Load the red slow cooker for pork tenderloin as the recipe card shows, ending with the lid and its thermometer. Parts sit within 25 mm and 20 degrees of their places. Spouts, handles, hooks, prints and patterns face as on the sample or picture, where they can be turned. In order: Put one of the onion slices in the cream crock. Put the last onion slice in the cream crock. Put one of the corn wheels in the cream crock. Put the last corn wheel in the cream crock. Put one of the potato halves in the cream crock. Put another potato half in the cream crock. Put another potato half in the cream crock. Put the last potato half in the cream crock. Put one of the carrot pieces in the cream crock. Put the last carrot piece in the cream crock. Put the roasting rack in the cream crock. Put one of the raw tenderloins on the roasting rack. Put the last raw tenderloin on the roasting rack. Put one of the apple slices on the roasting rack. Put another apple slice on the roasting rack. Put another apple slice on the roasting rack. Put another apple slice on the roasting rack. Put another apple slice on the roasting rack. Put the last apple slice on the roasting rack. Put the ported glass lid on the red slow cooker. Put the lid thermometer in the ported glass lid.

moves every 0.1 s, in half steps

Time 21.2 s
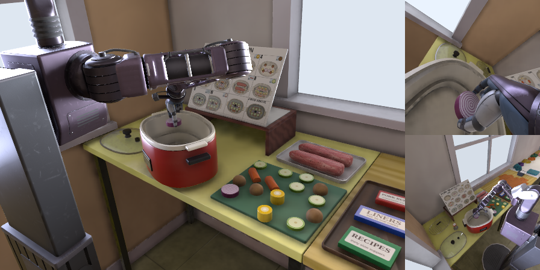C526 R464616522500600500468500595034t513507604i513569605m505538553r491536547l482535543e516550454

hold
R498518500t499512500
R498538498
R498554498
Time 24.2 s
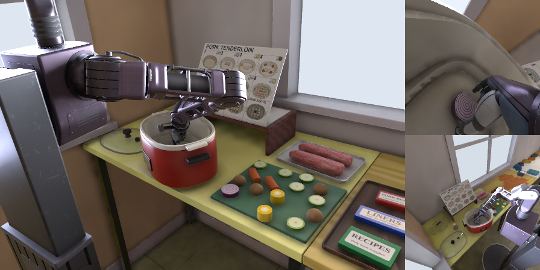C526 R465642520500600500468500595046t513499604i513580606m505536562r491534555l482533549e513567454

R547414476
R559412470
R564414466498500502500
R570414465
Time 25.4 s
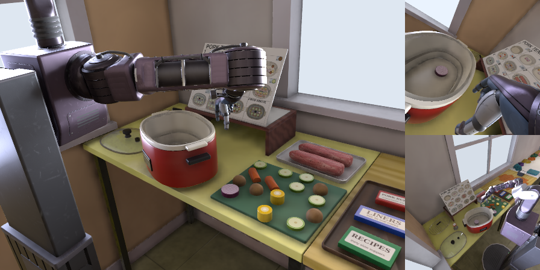C526 R510613498492600498468500595046t513499604i513580606m505536562r491534555l482533550e519547416

R543564426497500506500
R520566415
R498566407498500502500
R482564406
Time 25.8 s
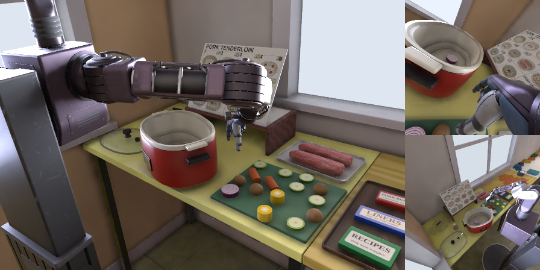C526 R516626482489599496469500595046t513499604i513580606m505536562r491534555l482533550e516552406

R474564408498500502500
R473564417
R478560434
R485548458
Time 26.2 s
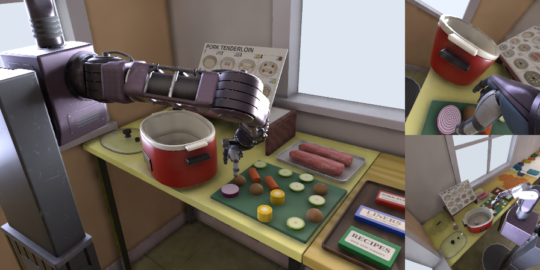C526 R512638466487599496469500595046t513499604i513580606m505536562r491534555l482533550e513555396

R494532481
R497518494
R496508499
hold
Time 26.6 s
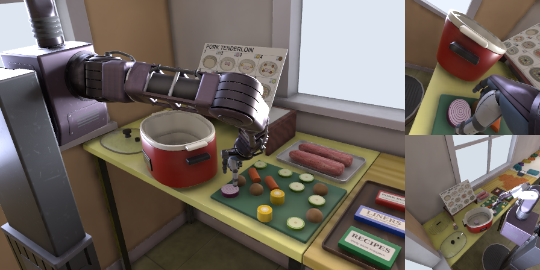C526 R511643463488599496468500595046t513499604i513580606m505536562r491534555l482533550e512556396

R498500500500500502500
hold
hold
hold
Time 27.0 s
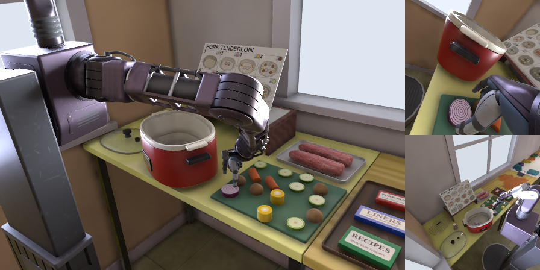C526 R511643463487599496469500595046t513499604i513580606m505536562r491534555l482533550e513556397

hold
hold
R496498502
hold
R498498502
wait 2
R498518502
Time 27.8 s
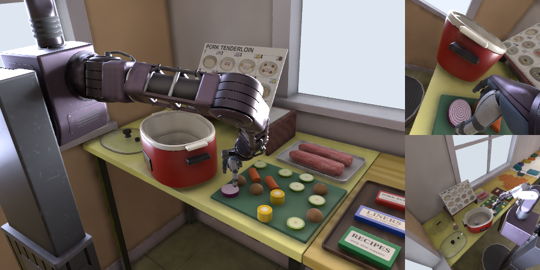C526 R511643463487599496469500595046t513499604i513580606m505536562r491534555l482533550e513556397

R498536502
R500546502
R500542502
R498538500
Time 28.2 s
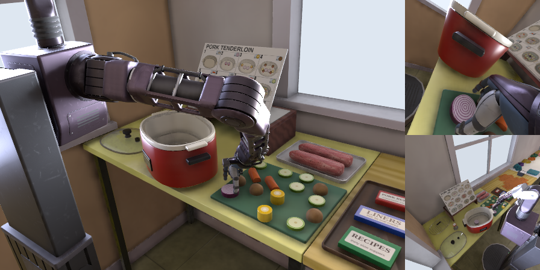C526 R511651463486599496468500595046t513499604i513580606m505536562r491534555l482533550e514559401

R498532500
R498518500
R498506500
hold
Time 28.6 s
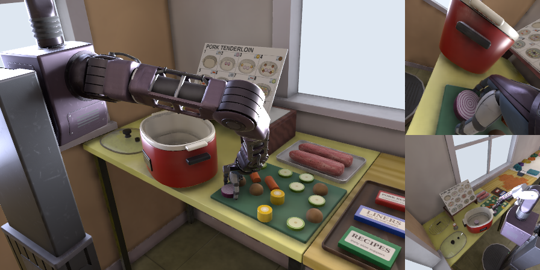C526 R511655463487599496468500595046t513499604i513580606m505536562r491534555l482533550e514561403

Rt500505500i500496500
hold
Rt500505500i500496500
Rt500504500i500496500
Rt500504500i500496500
Rt500504500i500496500
Rt500504500i500496500
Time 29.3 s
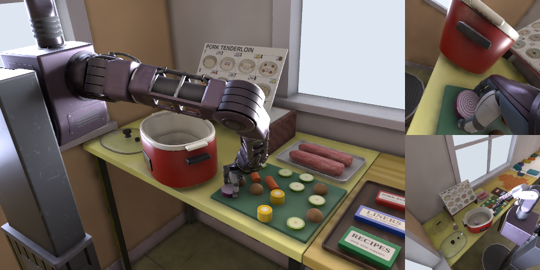C526 R511655463487599496468500595035t512507604i513573606m505536562r491534555l482533550e514561403

Rt500502500i500498500
Rt500506500i500493500m500500498r500500499l500500499
Rt501511500i501489500m500500497r500500497l500500498
Ri501488500
Rt501513499i501488499m500500497l501500498
Rr500500498l501500498
Rm500500497r500500498
Rr500500498l500500498
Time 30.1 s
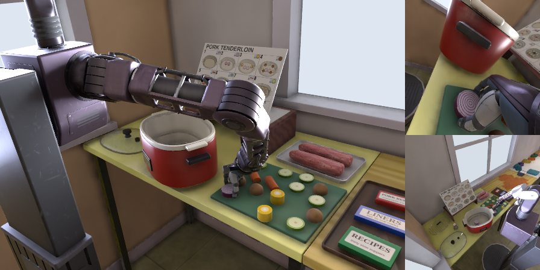C526 R511655463487599496468500595033t513509605i513571605m505537557r491534551l483533546e514561403

hold
R498488502500498500500m500500498r500500498l500500498
R499466506500494498500
R502438516500486500500
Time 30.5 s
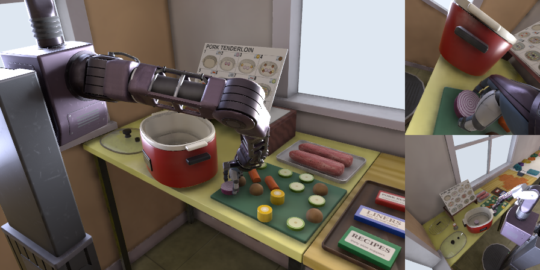C526 R511651464487599495466500594032t513509605i513571605m505537555r492534549l482533544e514560402

R505414526500474500500m500501498r500501498l500501499
R509398537500464500500
R512394545500456500500e510472519
R508392551498452500500e515474536
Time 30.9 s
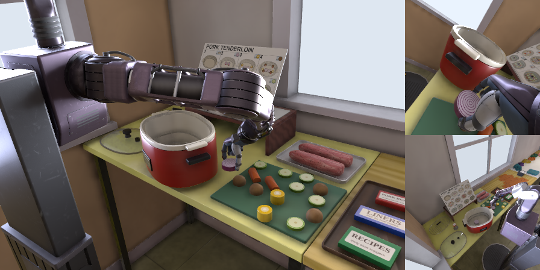C526 R513632471489599493444500583033t513509605i513571605m505538553r492535548l482534543e515555402

R505392556498450500500e519474552
R489400560498450500500
R470410562500454500500
R445426561500460500500
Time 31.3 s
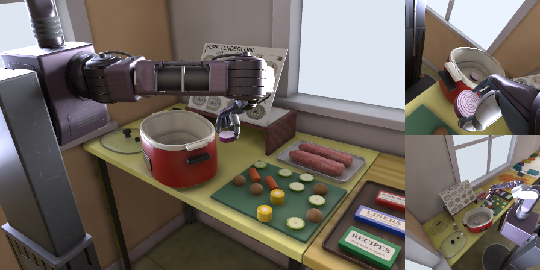C526 R511613482492599489420500561033t513509605i513571605m505538553r492535547l482534543e518550413

R423448560500470500500
R406472556500478500500
R396492555500482500500e504492564
R398516553500484502500e501498574
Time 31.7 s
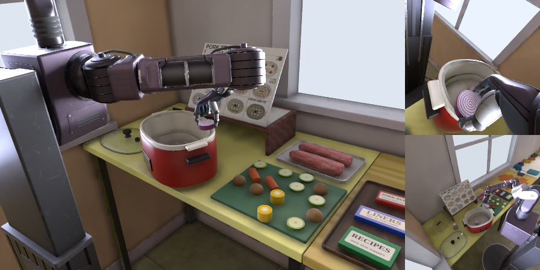C526 R493608493494599488412501547033t513509605i513571605m505538553r492535547l482534543e520548425

R402540553500484502500e500506581
R413562549500486502500
R427580543500486500500
R438588538502488500500
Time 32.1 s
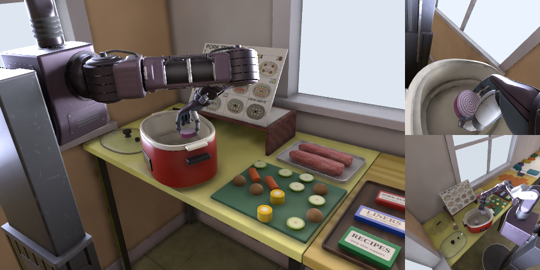C526 R477621503495599486408500538033t513509605i513571605m505538553r492535547l482534543e519552442

R446594533502488500500
R459582525502490500500
R476562515e484534536
R487536506
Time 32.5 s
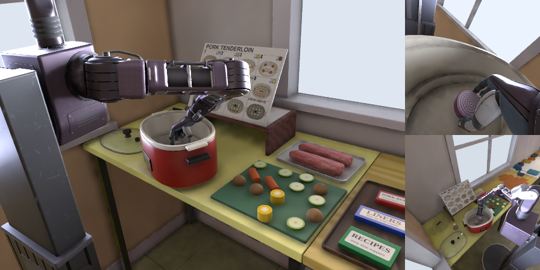C526 R471636507496599487405500533033t513509605i513571605m505538553r492535547l482534543e515561453

R494520501500500500500
R496508500
hold
R498500500
hold
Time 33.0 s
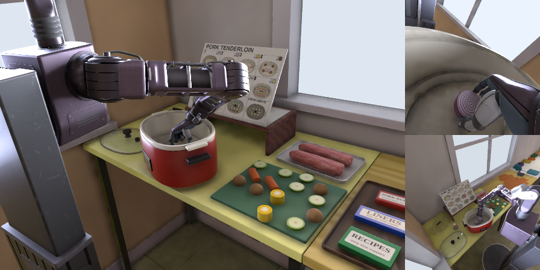C526 R470638507495599487405500533033t513509605i513571605m505538553r492535547l482534543e514563454

hold
hold
hold
R496498499
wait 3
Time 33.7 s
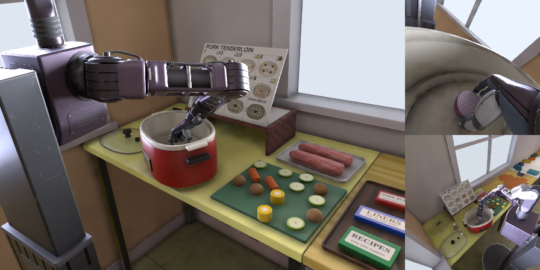C526 R470638507495599487405500533033t513509605i513571605m505538553r492535547l482534543e514563454

R498516498
R498530498
R498536500
R498530500
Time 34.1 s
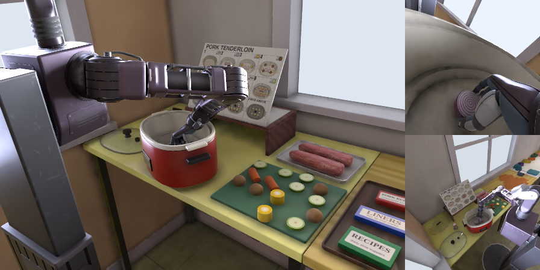C526 R470643507495599486405500533033t513509605i513571605m505538553r492535547l482534543e513566455

R498526500
R498522500t500508500i500491500r500501500l500501500
R496516500t500503500i500497500l500501500
Rt500499500i500501500r500499500l500499500
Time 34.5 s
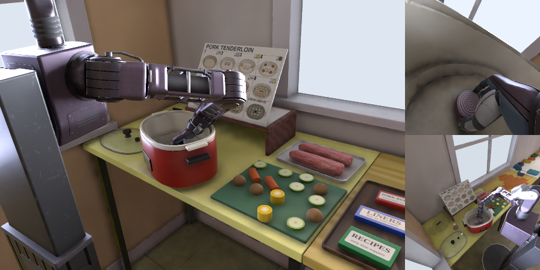C526 R470647507495599486405500533034t513508605i513572605m505538553r492535548l482535543e512569455

R498500498t500497500i500503500r500499500l500499500
Rt500495500i500505500
Rt500491500i500508500m500499504r500500503l500500502
Rt500493500i500505500m500499506l501499503
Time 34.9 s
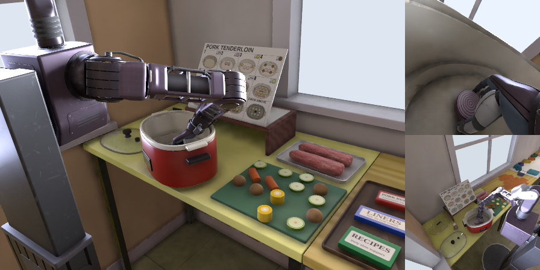C526 R470647507495599487405500533045t513501605i513579606m505537555r492534549l481534544e512569455

Rt500496500m500499506r500501504l501499505
Rm500500505r500500504
Rr500499504l500500503
Rm500500502
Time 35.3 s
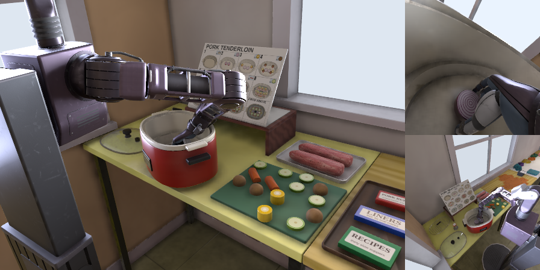C526 R470647507495599487405500533047t513498605i513579606m505536561r492534554l482533549e512569455

Rr500500502l500500501
Rm500500501l500500501
hold
R500488500
R504466498500502500500
R513438494500506500500e518456480
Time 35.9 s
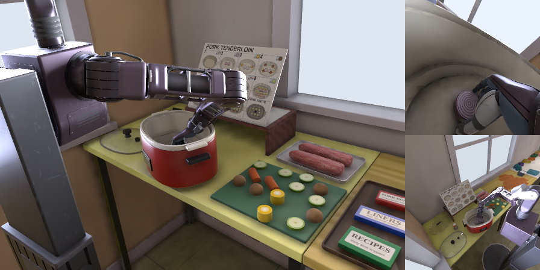C526 R471645507495599486406500533047t513498605i513579606m505536562r492534555l482533550e513568454

R525412489500510500500e524438465
R538396483498516500500
R546390480498518500500
R553394475498520500500t500504500i500496500
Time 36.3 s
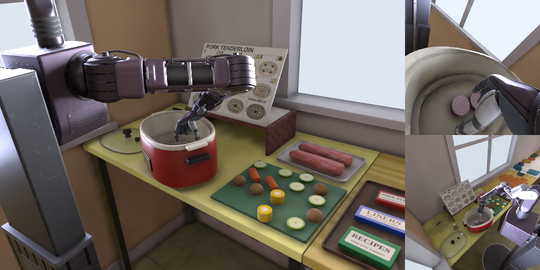C526 R478626504494599487409500542047t513498605i513579606m505536562r492534555l482533550e518556445

R561398470496524502500
R572416463496528502500i500496500e510462418
R585440455496534502500t500503500i500496500
R594470446496536502500t500503500i500496500
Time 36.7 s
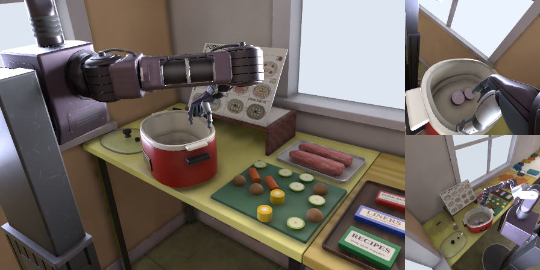C526 R492609497490599487419500558040t513503605i513575606m505536562r492534555l482533550e520548429

R599500441496538502500t500503500
R599524437496536502500t500503500
R597542437496536502500t500501500i500498500
R591554438496536502500t500505500i500493500m500500499r500500499l501500499
